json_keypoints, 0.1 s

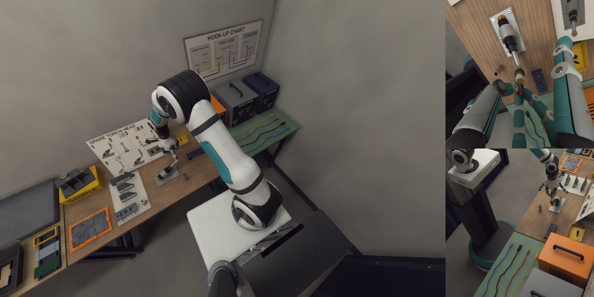R 586 179 240, 0 0 -100, 30 -95 0, 4, tips 0 -11 146, 95 -31 143, 5 8 146, -7 7 147, -90 -30 145. Base. Camera 4 153 1006, 49 -27 -83, -48 -88 0
{"arm": {"points": [586.1, 178.9, 360.4, 582.5, 190.5, 240.4, 589.8, 167.5, 240.4], "thumb": [0.0, -10.6, 146.2], "index": [94.9, -31.0, 143.2], "middle": [5.1, 8.4, 146.1], "ring": [-6.9, 6.8, 146.8], "little": [-89.9, -29.7, 145.1]}, "base": [0.0, 0.0, 0.000]}

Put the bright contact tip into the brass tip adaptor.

{"arm": {"points": [586.2, 178.5, 358.4, 588.4, 189.0, 238.5, 585.3, 169.2, 238.3], "thumb": [0.0, 3.6, 138.1], "index": [100.2, -32.5, 139.7], "middle": [-0.6, -0.1, 140.0], "ring": [0.5, -3.8, 138.9], "little": [-89.7, -29.6, 145.3]}, "base": [0.2, -0.1, 0.000]}
